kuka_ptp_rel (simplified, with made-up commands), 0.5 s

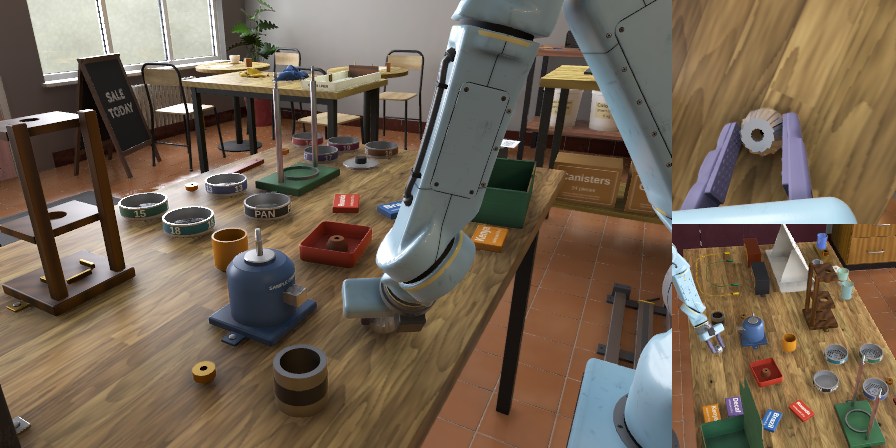R joints -15 25 11 142 -97 48 -33, 417 34 16, 36 -49 -79, -82 -58 -1, 37. Torso joints 410. Camera 181 581 401, 48 -79 -39, -86 -52 -1

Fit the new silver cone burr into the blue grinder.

PTP_REL {A1 1.48, A2 -8.51, A3 1.04, A4 -3.28, A5 12.02, A6 0.83, A7 -18.26}
GRIP(25.5)
